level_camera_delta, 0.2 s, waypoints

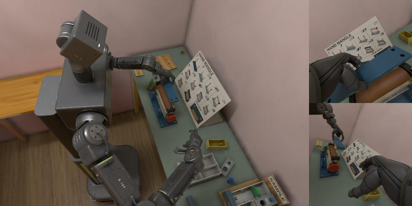R 201 956 418, -14 90 40, 48 -30 83, 67, tips 13 0 105, 20 79 106, 5 79 106, -8 34 55, -18 33 50. L 112 979 785, 11 98 -19, -95 5 -31, 46, tips 13 -11 105, 20 -69 105, 6 -69 105, -8 -35 47, -18 -35 42. Base. Camera 2050, 3 83 55, 100 -3 0

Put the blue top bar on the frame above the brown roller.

R500500500500500500501t500500500i500500500m500500500r500500500l500500500 L493507477498500504485t503464489i499519496m500519495r500500500l500500500 B500500500
